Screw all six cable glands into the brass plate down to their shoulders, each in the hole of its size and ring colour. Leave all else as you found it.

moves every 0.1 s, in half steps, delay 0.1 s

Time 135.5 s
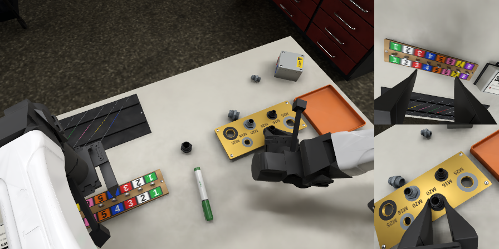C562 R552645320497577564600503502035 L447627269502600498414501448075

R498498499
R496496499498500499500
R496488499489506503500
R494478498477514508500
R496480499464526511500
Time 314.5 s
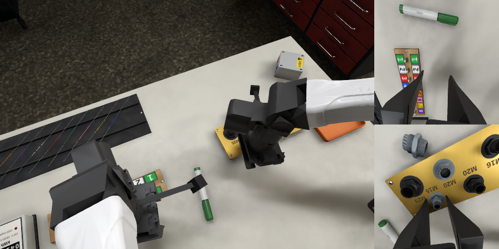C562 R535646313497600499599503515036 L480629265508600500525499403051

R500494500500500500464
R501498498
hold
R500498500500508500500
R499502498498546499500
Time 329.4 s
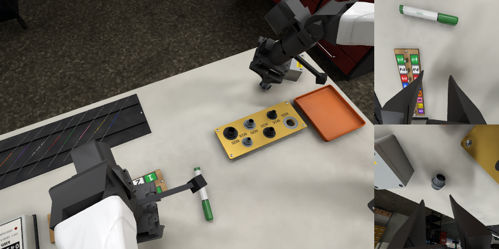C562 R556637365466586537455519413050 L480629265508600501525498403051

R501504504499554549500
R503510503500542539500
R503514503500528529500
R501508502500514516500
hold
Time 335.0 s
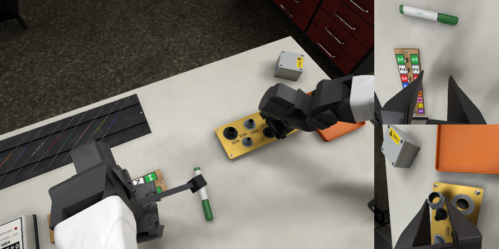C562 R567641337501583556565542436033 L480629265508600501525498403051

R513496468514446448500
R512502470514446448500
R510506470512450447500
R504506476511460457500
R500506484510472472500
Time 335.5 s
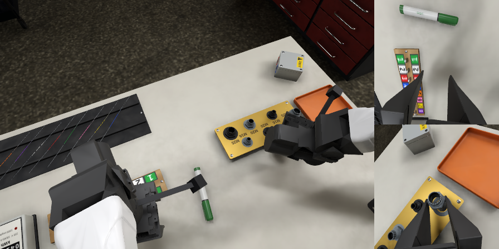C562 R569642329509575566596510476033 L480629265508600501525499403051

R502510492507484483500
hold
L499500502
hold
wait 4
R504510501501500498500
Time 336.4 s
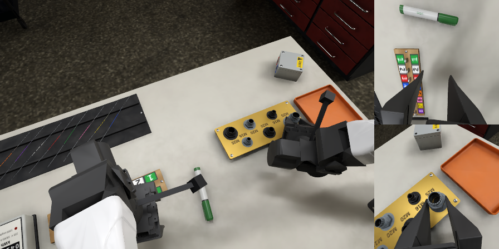C562 R569643328509572569599502485033 L480629265508600501525499403051

R504518501499500498500
R504520501
R502518499
R502518499
R504518501
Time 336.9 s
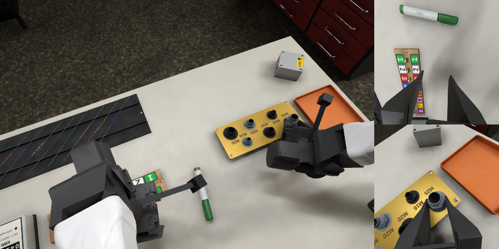C562 R569646328510572569599502484033 L480629265508600501525499403051

R502516499498500499500
hold
R504516499496500499500
hold
hold
R503516497
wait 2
R501508498498500499517
R499500498500500500500
R499500498
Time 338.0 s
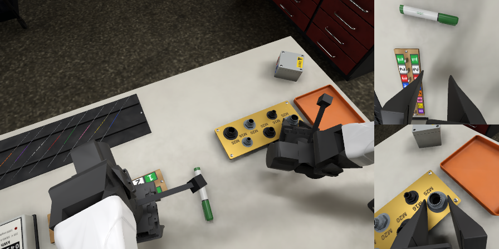C562 R569646328509572569599502485050 L480629265508600501525499403051

R498498499498502501500
R496490499490508506500
R494480498478514511500
R494474500462524519500
R496476501451532522500
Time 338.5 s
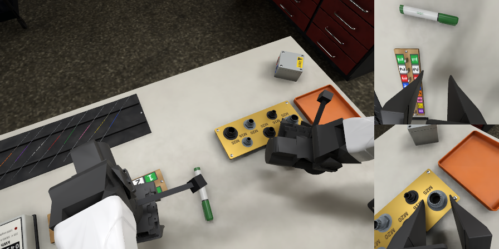C562 R569644328512581558597503476050 L480629265508600501525499403051

R498486499446538525500
R501496498444540524500
R500502500446540525500
R498506501448538525500
R496512501459530522500
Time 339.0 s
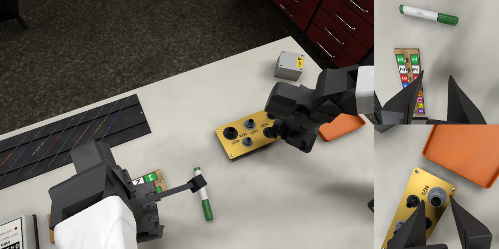C562 R569643328504599513583504445050 L480629265508600501525499403051

R496516501473522516500
R498512501485512508500
hold
hold
hold
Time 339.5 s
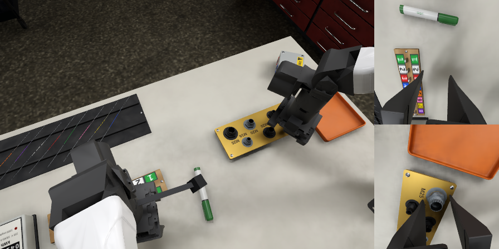C562 R569645327497600500578502437050 L480629265508600501525499403051

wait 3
R497500503500500500460
R499500502501498498460
R499500502501498498460
R501502504501506498490
R500506506498546499490
R498512506498590499490
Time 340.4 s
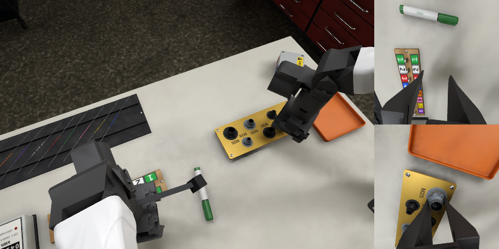C562 R569645328498600500576502435029 L480629265508600501525499403051

R499514504496618499500
R500512500496622499500
R500512500494622498500
R501512498494620498500
R501512498494622498500
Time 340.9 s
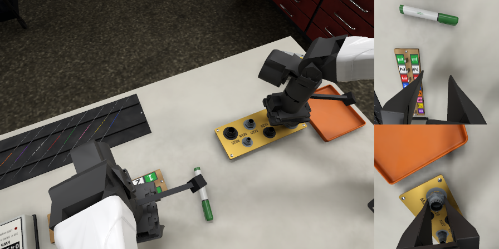C562 R569646328498600500490500400029 L480629265508600501525499403051

R501512498494622498500
R501510498496622501500
R501508498496622501500
R501508496495620503500
R499508496495622503500
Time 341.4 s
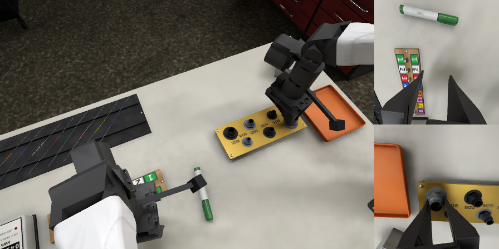C562 R569646328498600501410499457029 L480629265508600501525499403051

R499508496495622503500
R499508496493620502500
R499508496493622502500
R497508495495620505500
R495508495495620505500
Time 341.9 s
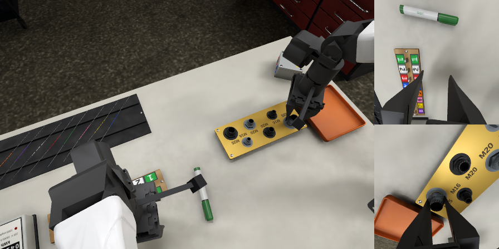C562 R569645328499600501417498555029 L480629265508600501525499403051

R494508492495610505500
R497508497495572503500
R498506499498532501518
hold
hold
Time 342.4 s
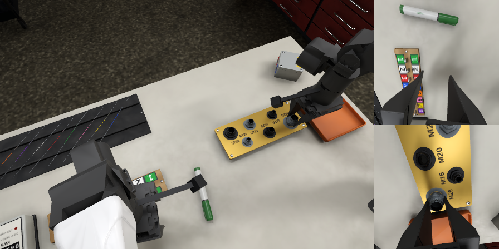C562 R569645328499600501465499594046 L480629265508600501525499403051

hold
R499504498500492500500
R499502498500454500500
R498498499500410500500
R494498500500382500500
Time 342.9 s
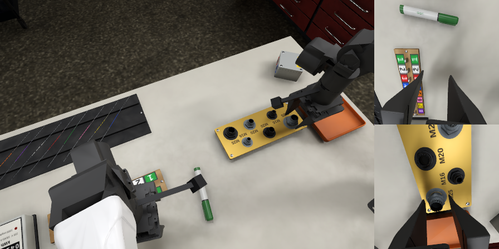C562 R569646328498600501448499585047 L480629265508600501525499403051

R494498500502376501500
R496500499502378501500
R498502499500376500500
R498504499500374500500
R498504499502376499500
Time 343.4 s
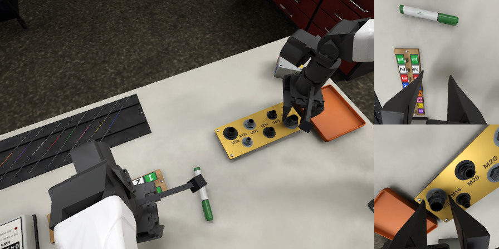C562 R569645328498600500400498498047 L480629265508600501525499403051

R496502499502376499500
R498502499502378499500
R498500501502378501500
R499498502504376501500
R500498500504376499500
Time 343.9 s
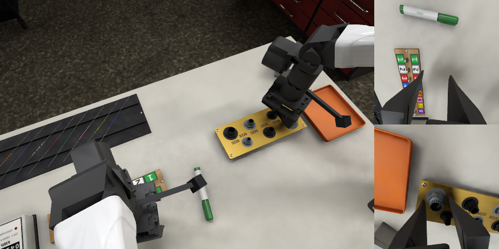C562 R569645328498600500452499412047 L480629265508600501525499403051

R501498498504376499500
R501496498504378499500
R499494502504378501500
R499494502504376501500
R499496502504378501500
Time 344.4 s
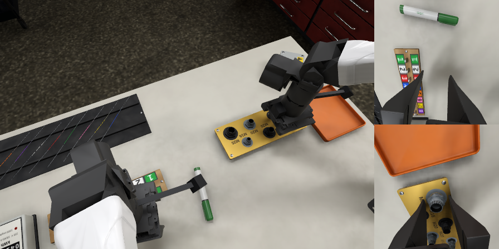C562 R569646328498600500552501415047 L480629265508600501525499403051

R500498500504378501500
R500498500503388503500
R499496498501426502500
R499496498501466502500
hold
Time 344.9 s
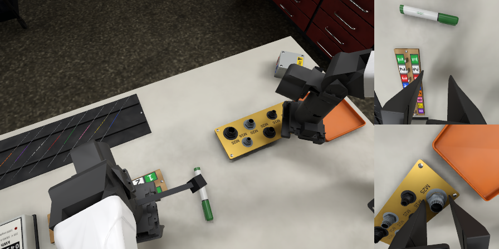C562 R569646328498600500598502482047 L480629265508600501525499403051

hold
R502498501500500500460
R500498500500500500460
R500498500500500500466
R499498502500508500500
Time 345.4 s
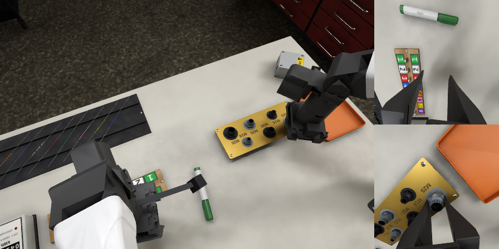C562 R569646327498600500599502484029 L480629265508600501525499403051

R499500502500546500500
R499504502501590498500
R501504504499620498500
R503504505498628499500
R501504502498628499500
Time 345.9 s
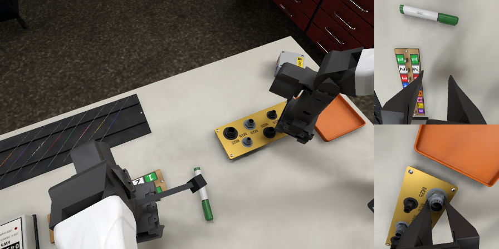C562 R569646328498600500572501431029 L480629265508600501525499403051

R500504500496626499500
R500504500496624499500
R500504500496626499500
R500504500496624499500
R500504500496624501500
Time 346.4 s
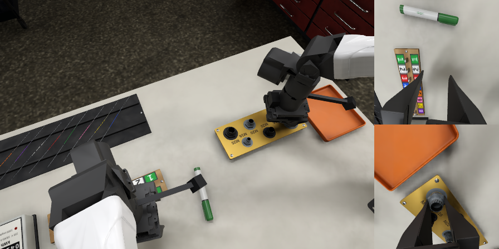C562 R569646328498600500476500403029 L480629265508600501525499403051

R498502499496626501500
R499500498496624501500
R499500498496622501500
R499500498495624503500
R499500498495626503500
